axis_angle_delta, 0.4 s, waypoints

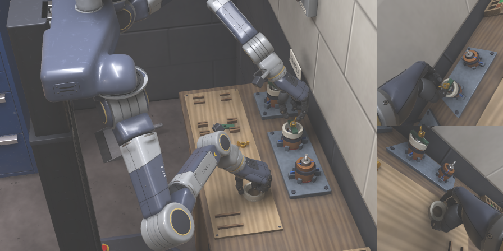R 412 -155 18, 0 5 -100, 100 0 0, 37, tips 15 11 124, 15 81 125, 6 45 65, -10 42 57, -21 41 52. L 565 18 119, 1 0 -100, -89 46 0, 11, tips 15 -29 124, 15 -65 125, 6 -44 74, -9 -40 66, -22 -39 59. Base. Camera 112 -1357 1299, 8 76 -64, 99 -14 -5

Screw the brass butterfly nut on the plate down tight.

right position: 0.0 0.0 0.0; rotation: -0.06 -0.98 0.19 0.1; gripper: 2.2; thumb: 0.0 0.8 0.0; index: 0.0 -0.7 0.0; middle: 0.0 0.0 0.0; ring: 0.0 0.0 0.0; little: 0.1 0.0 0.0
left position: 0.0 -0.1 0.1; rotation: 0.00 0.01 1.00 26.4; gripper: 1.0; thumb: 0.0 0.0 0.0; index: 0.0 0.0 0.0; middle: 0.0 0.0 0.0; ring: 0.0 0.0 0.0; little: 0.0 0.0 0.0
base: 0.0 0.0 0.0
